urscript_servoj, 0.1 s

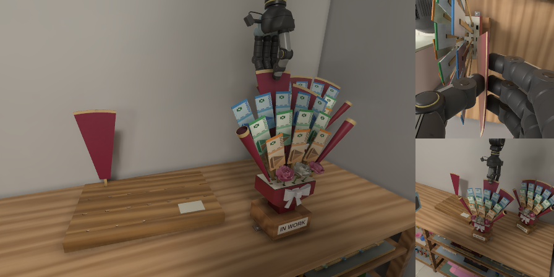R joints 27 46 7 89 -9 55 -9, 705 -284 458, -16 2 -99, 98 -13 -16, 0, tips 0 -10 176, 30 9 178, 0 9 178, -30 10 178. Torso joints 822. Base. Camera 188 232 490, 82 -47 -33, -49 -87 3
servoj([0.4769, 0.7976, 0.1196, 1.5452, -0.1584, 0.9674, -0.1585])
rq_move(255)
set_thumb([0.000, -0.010, 0.176])
set_index([0.030, 0.009, 0.178])
set_middle([0.000, 0.009, 0.178])
set_ring([-0.030, 0.010, 0.178])
set_torso([0.822])
set_base([0.000, 0.000, 0.0000])

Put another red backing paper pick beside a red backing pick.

servoj([0.4779, 0.8026, 0.1201, 1.5493, -0.1597, 0.9591, -0.1576])
set_thumb([0.000, 0.005, 0.168])
set_index([0.030, 0.001, 0.175])
set_middle([0.000, -0.001, 0.175])
set_ring([-0.030, 0.003, 0.175])
set_base([0.000, 0.000, 0.0001])
